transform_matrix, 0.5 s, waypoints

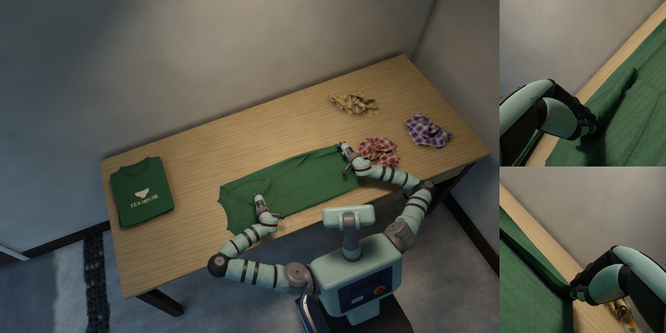R 693 -269 830, 62 0 -79, 79 0 62, 0, tips 12 31 105, 18 42 105, 4 41 106. L 591 223 836, 53 0 -85, -85 0 -53, 0, tips 12 -30 105, 18 -41 105, 3 -40 106. Base. Camera -126 393 2394, 50 -11 -86, -36 -93 -9
right matrix: 0.000 0.786 0.618 0.693 1.000 0.001 -0.001 -0.269 -0.001 0.618 -0.786 0.830; gripper: 0.000; thumb: 0.012 0.031 0.105; index: 0.018 0.042 0.105; middle: 0.004 0.041 0.106
left matrix: 0.003 -0.849 0.529 0.591 -1.000 -0.005 -0.002 0.223 0.004 -0.529 -0.849 0.836; gripper: 0.000; thumb: 0.012 -0.030 0.105; index: 0.018 -0.041 0.105; middle: 0.003 -0.040 0.106
base: 0.000 0.000 0.000

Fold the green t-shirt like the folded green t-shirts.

right matrix: 0.000 0.807 0.590 0.686 1.000 -0.002 0.003 -0.269 0.004 0.590 -0.807 0.829; thumb: 0.017 0.065 0.087; index: 0.015 0.019 0.093; middle: 0.004 0.029 0.099
left matrix: 0.003 -0.883 0.470 0.578 -1.000 -0.005 -0.003 0.224 0.005 -0.470 -0.883 0.832; thumb: 0.017 -0.064 0.088; index: 0.014 -0.020 0.093; middle: 0.005 -0.028 0.098
